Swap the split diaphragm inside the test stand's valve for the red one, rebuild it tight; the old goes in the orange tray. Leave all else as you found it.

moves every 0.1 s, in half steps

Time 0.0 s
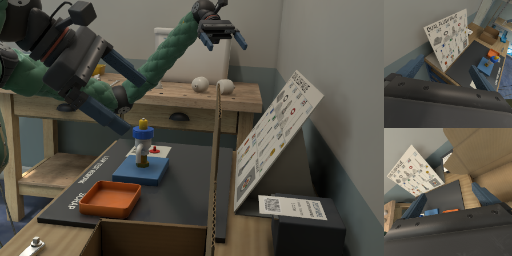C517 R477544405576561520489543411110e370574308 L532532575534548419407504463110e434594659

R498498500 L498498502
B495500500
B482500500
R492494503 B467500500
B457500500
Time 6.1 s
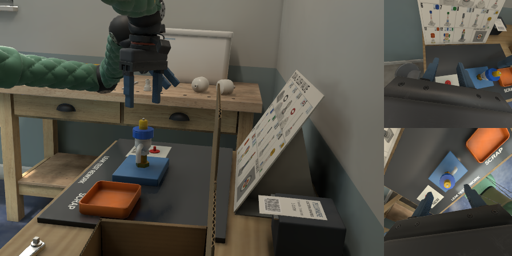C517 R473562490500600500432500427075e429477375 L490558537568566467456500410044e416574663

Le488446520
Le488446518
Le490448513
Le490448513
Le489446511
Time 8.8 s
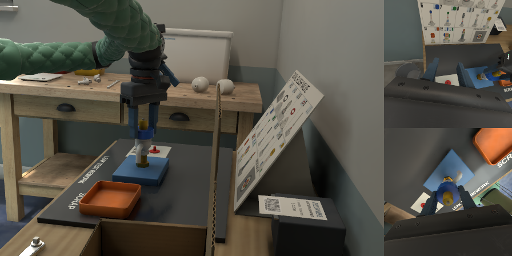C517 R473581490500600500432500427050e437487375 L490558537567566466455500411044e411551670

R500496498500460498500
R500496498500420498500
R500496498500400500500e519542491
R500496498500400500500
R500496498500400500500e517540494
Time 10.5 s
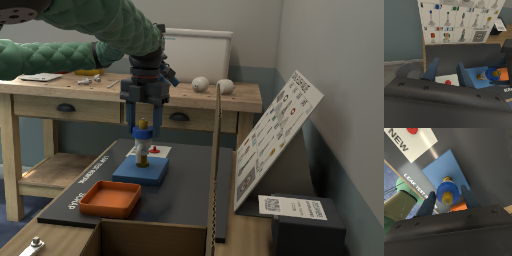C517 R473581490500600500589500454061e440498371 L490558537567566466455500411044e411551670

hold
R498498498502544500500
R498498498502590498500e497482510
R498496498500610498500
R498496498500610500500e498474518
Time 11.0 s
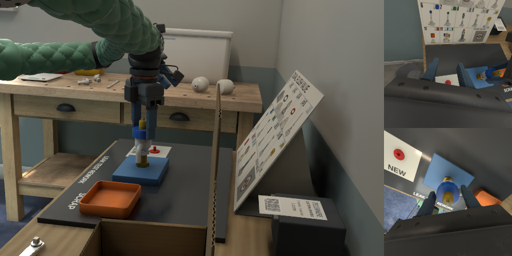C517 R473581490500600500547500412061e439494373 L490558537567566466455500411044e411551670

R498496500500612500500
R498498498500614500500e497472521
R500498498500612500500e498482514
R500496498502612500500e503498508
R498498498500612500500e507504505
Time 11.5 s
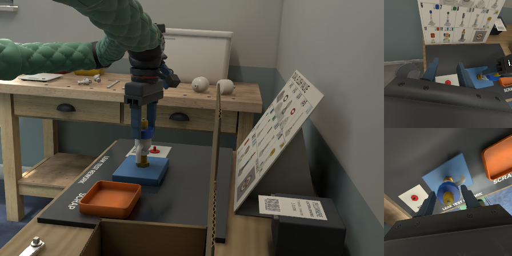C517 R473581490500600500450500413061e436487375 L490558537567566466455500411044e411551670

R498498498500614500500e509508505
R498498498500614500500e506506503
R498496498500612500500e506508503
R498496498500612500500e508508503
R498498498500612500500e509508505
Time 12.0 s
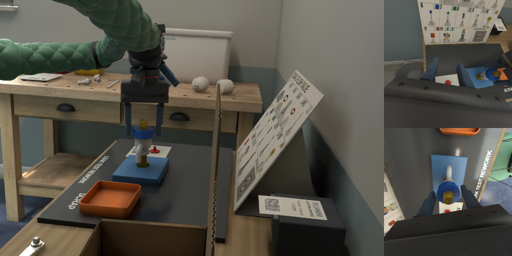C517 R473581490500600500400500497061e436487375 L490557537567566466455500411044e411551670

R498498498500612500500e509508507
R498498498500612500500e506508501
R498496498502614500500e506508503
R498498498500614500500e506506501
R498498498500614500500e509508505
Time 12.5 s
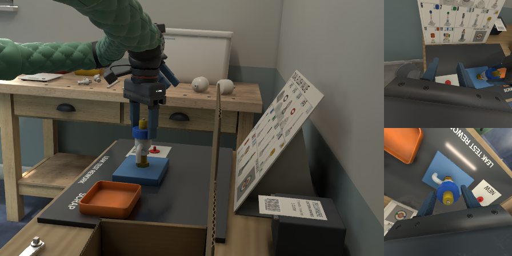C517 R473581490500600500444500583061e436487375 L490558537567566466455500411044e411551670

R498498498500614500500e509510505
R498496498500614500500e506508503
R498498498500606500480e506508503
R500498498500570500500 L498496498
R498498498500534500500e508508503
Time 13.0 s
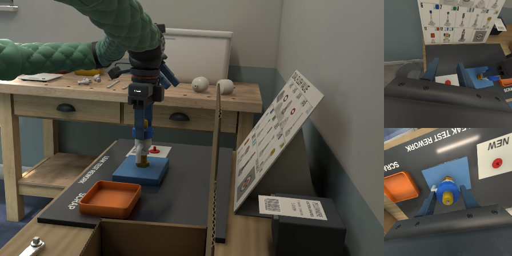C517 R473581490500600500523500597050e436486376 L490558537567566466455500411044e411551670

R498496498
hold
hold
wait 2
R498496500502456498500
R498496500502410498500e517540490
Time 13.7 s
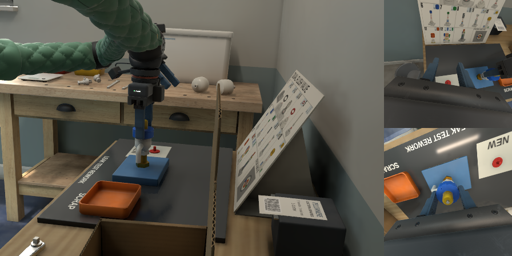C517 R473581490500600500514500599050e437487375 L490558537567566466455500411044e411551670

R498496498500388500500
R498496498500386500500e521548487
R498496498502388500500
R498496498500386500500e519548491
R498496498500384500500
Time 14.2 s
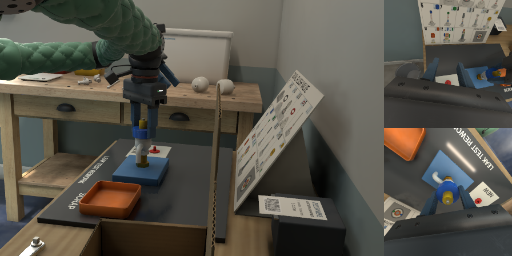C517 R473581490500600500424500565050e440497372 L490558538567566466455500411044e411551670

R498496498500386500500e515542494
R498496498500386500500
R499496496500388500500e516542496
R499496496500386500500
R499496496500386500500
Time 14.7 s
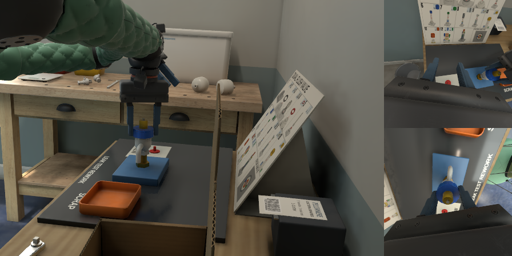C517 R473581490500600500405500469050e442505369 L490557538567566466455500410044e411551670

R500496498500388500500
R500496498500388500500e507508505
R500496498500386500500
R502496498500388500500e505504505
R502496498500388500500
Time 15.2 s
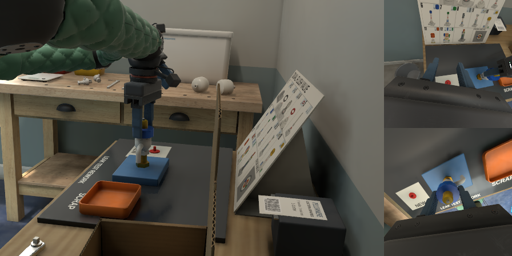C517 R473581490500600500475500403050e442506369 L490558537567566466455500411044e411551670

R502496498500386500500e505504505
R502496498500386500500
R502496498500390498500e505502507
R502496500500388498500
R500496500500394498511e505502507
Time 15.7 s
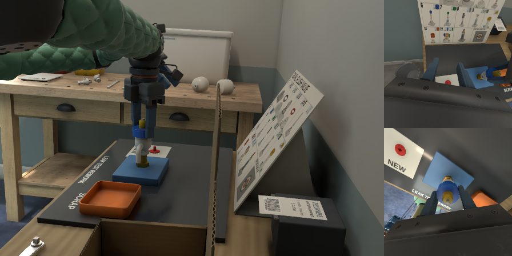C517 R473580490500600500568500427050e442507369 L490557537567566466455500411044e411551670

R500496500500428498500e501490510
R500496500500466498500
Re501492508
R498496498500498500500
hold
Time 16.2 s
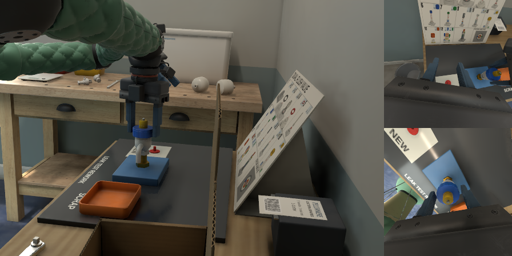C517 R473580490500600500589500454061e441503370 L490558538567566466455500410044e411551670

hold
hold
hold
R498498498500546500500
R498498498500590500500e499482510
R498496498500610500500
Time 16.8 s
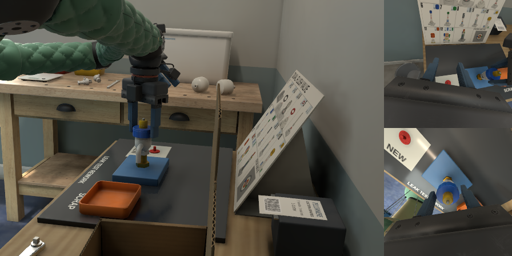C517 R473580490500600500571500429061e441501371 L490558537567566466455500411044e411551670

R498498498500612500500e498476512
R498496498500612500500
R498498498500616500500e496474515
R498496498500612498500
R498498498500612500500e496474517
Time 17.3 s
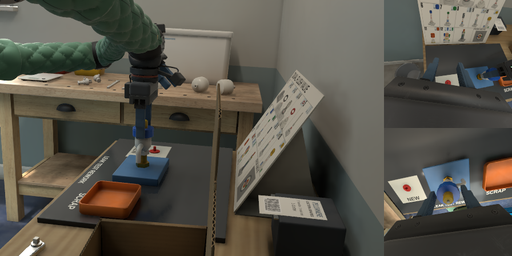C517 R473580490500600500478500402061e438492373 L490558537567566466455500411044e411551670

R500496498500614500500
R500498498500614500500e498480512
R498496498500612500500e503496510
R498498498500612500500e506506503
R498498498500612500500e509508505
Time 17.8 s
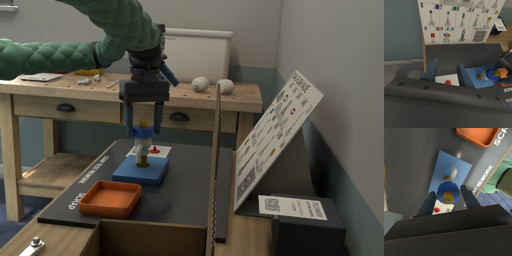C517 R473580490500600500406500466061e436486375 L490558537567566466455500411044e411551670

R498496498500614500500e509508505
R498496498500612500500e508510503
R498498498500612500500e506508503
R498498498500612500500e507508505
R498498498500614500500e506506503
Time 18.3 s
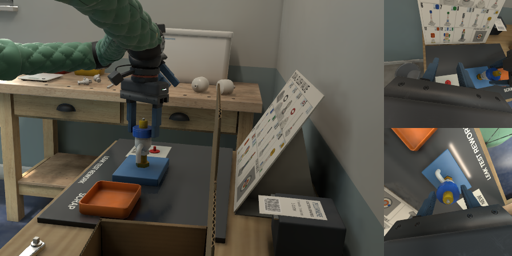C517 R473580490500600500422500562061e436486376 L490558537567566466455500411044e411551670

R498496498500614500500e508508503
R498498498500612500500e508508503
R500498498500614500500e509508505
R500498498500606500480e507508505
R498496498500572498500e506508503
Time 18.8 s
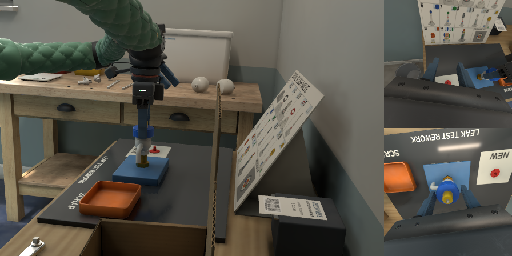C517 R473580490500600500510500600061e436486376 L490558537567566466455500411044e411551670

R498498498500534498500
R498496498
hold
hold
hold
hold
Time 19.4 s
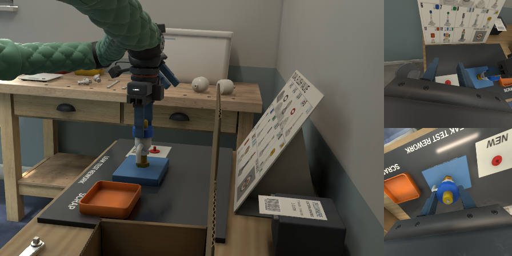C517 R473580490500600499525500597050e436486376 L490558537567566466455500411044e411551670

R498498498502454500500
R498496498502410500500e519542489
R498496498500388500500
R498496498500388500500e521550489
R498496498500386500500
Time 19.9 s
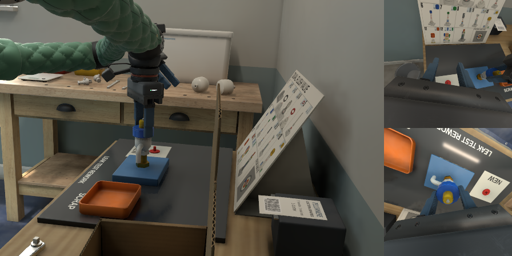C517 R473580490500600500447500585050e438493373 L490558537567566466455500411044e411551670

R498496498500388500500e519548493
R498496498500388500500
R498496498500386500500e518542496
R498496498500386500500
R500496498500388500500e516540498
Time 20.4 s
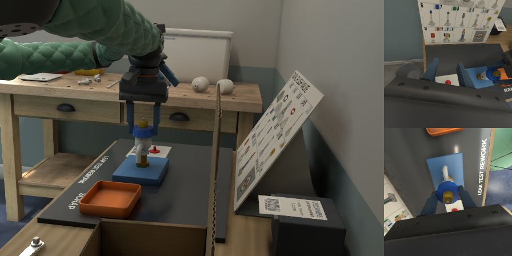C517 R473580490500600500400500500050e441502370 L490558537567566466455500411044e411551670

R500496498500388500500
R500496498500386500500
R500496498500388500500
R500496498500388500500
R500496498500388498500e505504507
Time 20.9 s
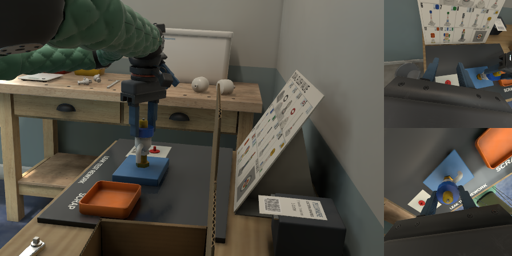C517 R473580490500600500447500416050e442507369 L490558537567566466455500411044e411551670

R500496498500386498500
R500496498500386498500e505502507
R500496498500388498500
R500496498500386498500e505502507
R500496498500388498500
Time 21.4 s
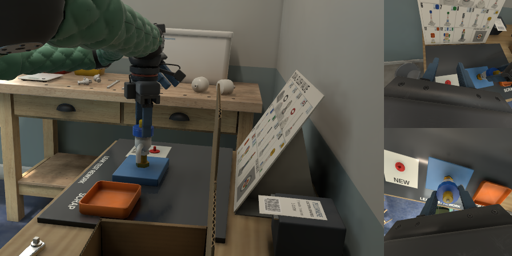C517 R473580490500600500543500410050e442506369 L490558537567566466455500411044e411551670

R500496500500386498500e505502505
R500496500500394498511
R500496500500428500500e501490506
R500498500500466500500
Re501490508
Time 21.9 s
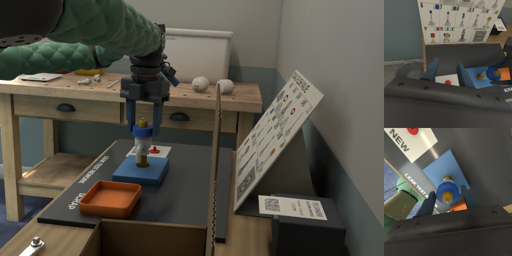C517 R473580490499600500589500454061e442505370 L490558537567566466455500411044e411551670

R498498498502498498500
hold
hold
hold
hold
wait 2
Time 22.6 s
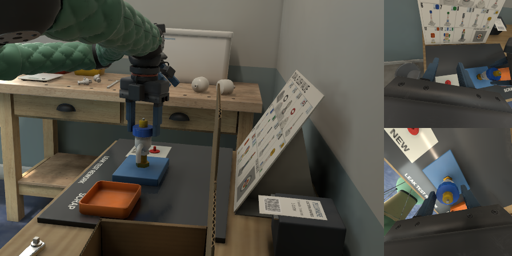C517 R473580490500600500589500454061e441504369 L490558537567566466455500411044e411551670

R498496498500546500500
R498496498500590500500e500480512
R498496498500612500500
R498498498500612500500e498476514
R498498498500612500500
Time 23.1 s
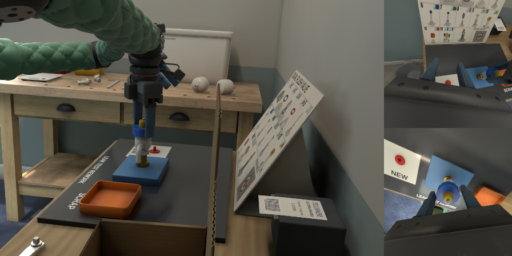C517 R473580490500600500537500407061e440497371 L490558537567566466455500411044e411551670

R500498498500612500500e496474515
R500496498500614500500
R498496498500616500500e494470515
R498496498500614500500
R498498498500612500500e498480514
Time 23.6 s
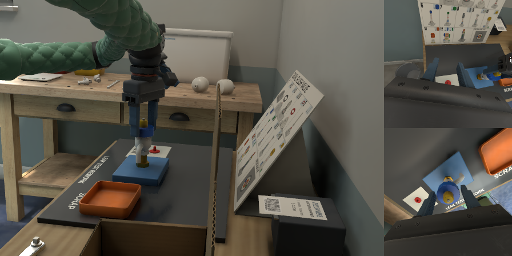C517 R473580490500600500442500419061e437488375 L490558537567566466455500411044e411551670

R498496498500614500500e503494510
R498498498500614500500e507506505
R498498498500612500500e507506505
R498498498500612500500e506506503
R498496498500612500500e508508503
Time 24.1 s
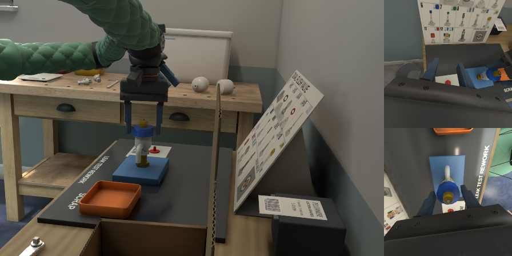C517 R473580490500600500400500507061e436486376 L490558537567566466455500411044e411551670

R498496498500612500500e508508503
R498498498500612500500e509508505
R498498498500612500500e507508505
R498498498500612500500e506508501
R500496498500614500500e508510503
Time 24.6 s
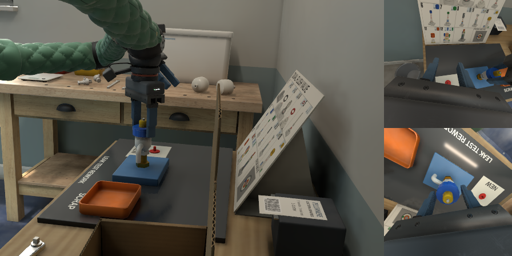C517 R473580490500600500453500588061e436486376 L490558537567566466455500411044e411551670

R500496498500614500500e508508503
R498498498500604498480e509508507
R498498498500572498500
R498498498500534500500
hold
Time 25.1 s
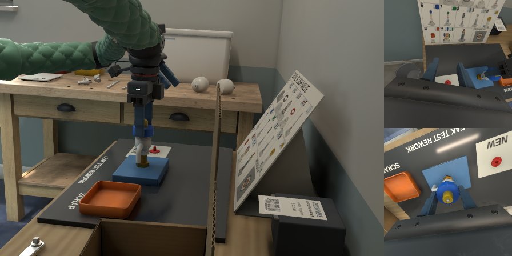C517 R473580490500600499524501597050e436485376 L490558537567566466455500411044e411551670

R498496498502502500500
hold
hold
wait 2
R498496500502454500500e515532494
R498496500502410500500
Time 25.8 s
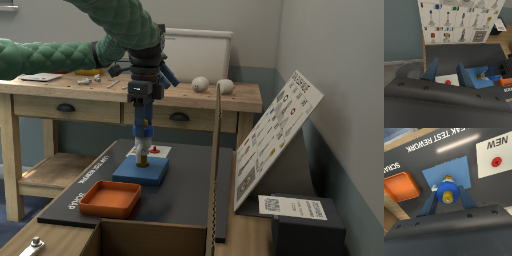C517 R473580490500600499514500599050e436487375 L490558537567566466455500411044e411551670

R498496498502390500500e521550487
R498496498500386500500e523554487
R498496498500388500500
R498496498500386500500e517544492
R498496498500386500500
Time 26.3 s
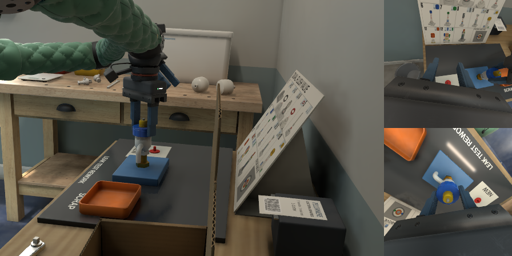C517 R473580490501600500424501565050e439497372 L490558537567566466455500411044e411551670

R498496498500386500500e517542494
R498496498500388500500
R498496498500386500500e516542496
R500496498500388500500
R500496498500388500500
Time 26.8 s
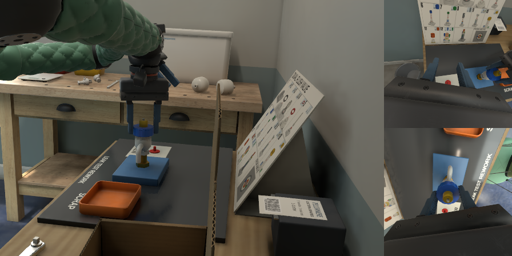C517 R473579490500600500405500470050e442505369 L490558537567566466455500411044e411551670

R500496498500386500500
R500496498498386500500
R500496498498386500500e507504505
R500496498500388500500
R500496498500388500500e505502507
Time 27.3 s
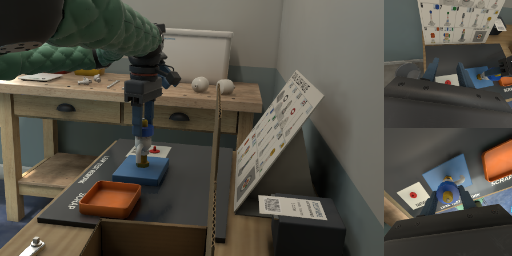C517 R473579490500600501474501403050e442507369 L490557537567566466455500411044e411551670

R500496498498386500500
R500496498500388498500e505502507
R500496498500386498500
R500496498498384498500e505502507
R500496500500392498511e505502509
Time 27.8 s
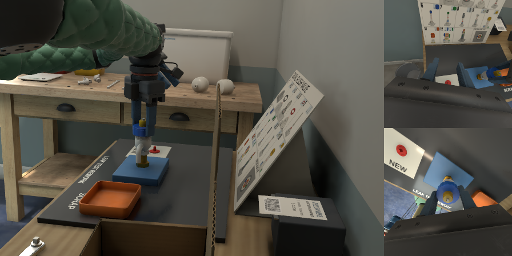C517 R473579490500600500569500427050e442507369 L490558537567566466455500411044e411551670

R500496500500428498500e501488510
R500496500500466498500
hold
R498498498500498500500e503498508
Re503498508
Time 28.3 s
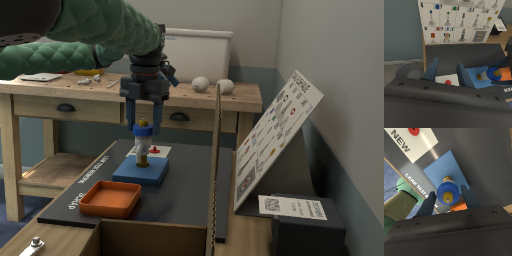C517 R473579490500600500589500454061e441504369 L490558538567566466455500411044e411551670

hold
hold
hold
R498498498500546500500
R498498498500590500500e500482512
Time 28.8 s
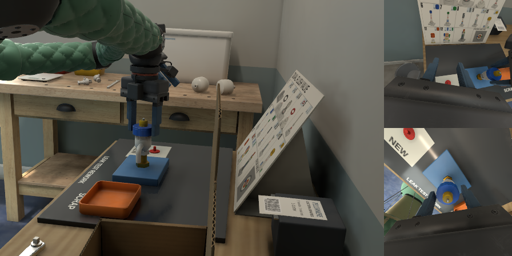C517 R473579490500600500577500437061e441502370 L490558537567566466455500411044e411551670

R498496498500612500500
R498498498500612500500e498478512
R500496498500614500500
R500498498500614500500e498476514
R498496498500614500500
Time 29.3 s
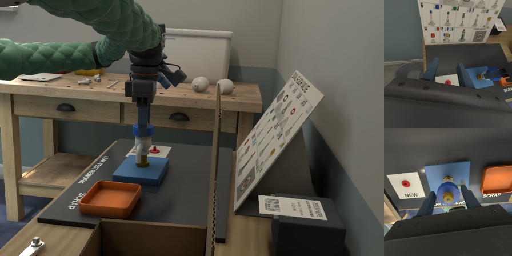C517 R473579490500600500488500401061e438494372 L490558537567566466455500411044e411551670

R496498499500614500500e496472519
R498496498500614500500
R498496498500612500500e496478517
R500496498500612500500e502492512
R497498496500612500500e507504507
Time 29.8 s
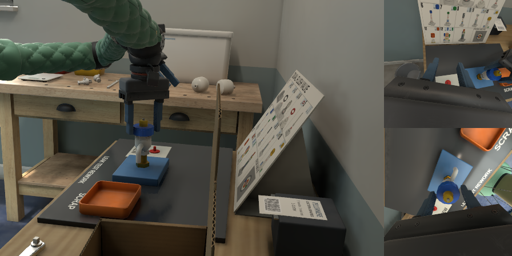C517 R473579490500600500409500458061e436486375 L490558537567566466455500411044e411551670

R500498498500612500500e509506505
R498498498500614500500e509508505
R498498498500610500500e509510507
R498496498500612500500e507508505
R498496498500614500500e507508505
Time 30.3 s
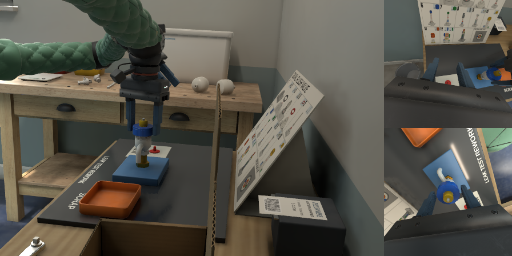C517 R473579490500600500416500554061e436486375 L490558537567566466455500411044e411551670

R498498498500612500500e509508505
R498498498500612500500e509508505
R498498498500612500500e508508503
R498498498500614500500e506508503
R498496498500606500479e506506501
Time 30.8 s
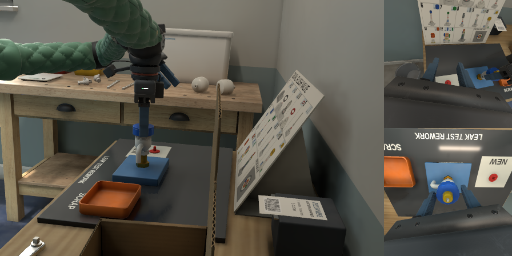C517 R473579490500600500501500600061e436486376 L490558537567566466455500411044e411551670

R498496498500572500500
R498496498500532498500e508508503
hold
R498498498502502500500
hold
hold
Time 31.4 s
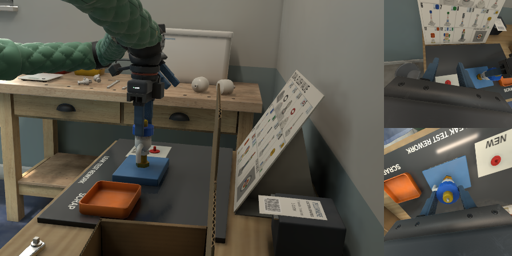C517 R473579490500600500525500597050e436486375 L490558537567566466455500411044e411551670

hold
hold
R498496498500454500500
R498494498500408500500e517538492
R498494498502386500500
R498492498500386500500e521548489
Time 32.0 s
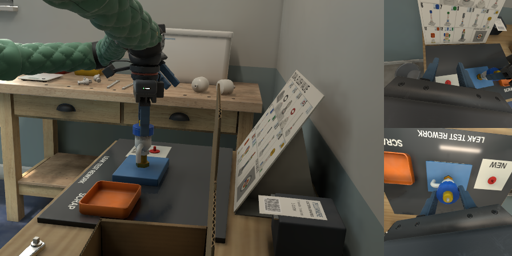C517 R473579490500600500474500597050e437491373 L490558537567566466455500411044e411551670

R498492498500386500500e521546491
R498492498500384500500e519544491
R498492498500386500500e518542496
R498492498500386500500e515540494
R498492498500386500500e516540496
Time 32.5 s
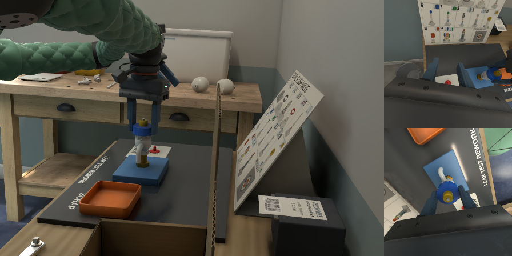C517 R473579490500600500404500529050e440500370 L490558537567566466455500411044e411551670

R500492498500386500500e514534498
R500492498500386500500e514534498
R500492498500386500500e510524501
R500492498500388500500e508516503
R500492498500388500500e505504505
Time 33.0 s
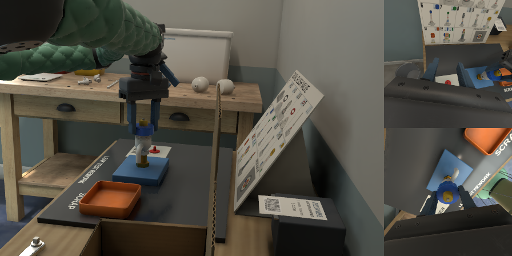C517 R473579490500600500425500434050e442506369 L490558537567566466455500411044e411551670

R500492498500384500500e505504505
R500492498500386500500e505504505
R500492498500384500500e505504505
R500492498500388500500e505502505
R500492498500386498500e505504505
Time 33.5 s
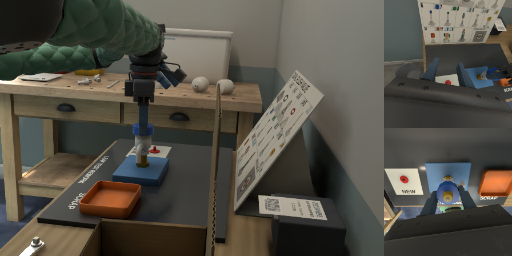C517 R473579490500600500517500401050e442506369 L490558537567566466455500411044e411551670

R500492498500386498500e505502507
R500492498500388498500e505504507
R500492500500394498500e507506507
R498494500500432500500e507504507
R498498498500472500500
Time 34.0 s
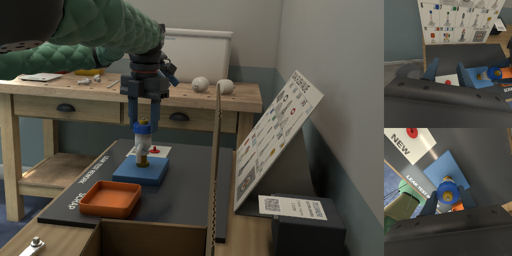C517 R473578490500600500588500452050e442506369 L490557537567566466455500411044e411551670

hold
hold
R498476498e495478509
R498454498e485450512
R498436498
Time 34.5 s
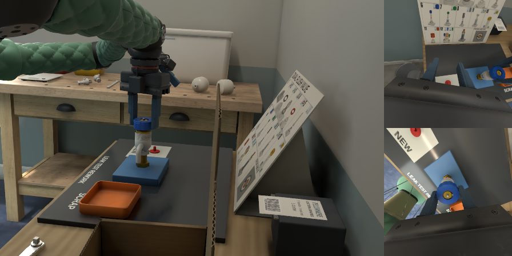C517 R473574490500600500589500454050e440500369 L490558537567566466455500411044e411551670

R501432494500504500500 L495496495
R519442473500514500500 L491502477
R536460453500524500500 L484504454
R550474433500534500500 L477508428
R557484426500538500500e481514466 L470512411e571504440
